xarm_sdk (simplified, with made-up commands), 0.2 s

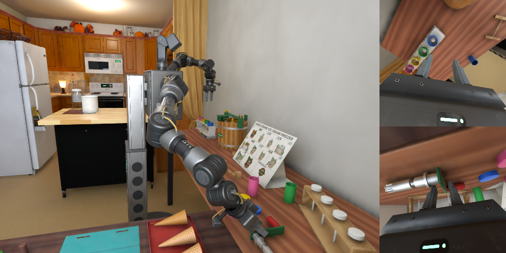R 224 -807 37, 71 -3 -71, 4 100 0, 28. L 518 359 341, 0 0 -100, -88 -47 0, 48. Base. Camera -203 -1322 519, 31 93 -22, 95 -31 3
right.set_servo_cartesian([224.0, -806.7, 37.3, -179.8, 44.9, 177.7])
right.set_gripper_position(218)
left.set_servo_cartesian([518.1, 359.1, 340.9, -179.9, 0.3, -62.0])
left.set_gripper_position(374)
base.move(0.0, 0.0, 0.0)

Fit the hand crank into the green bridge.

right.set_servo_cartesian([238.9, -807.6, 22.0, -180.2, 45.3, 176.9])
left.set_servo_cartesian([518.3, 358.9, 340.9, -179.9, 0.3, -62.0])
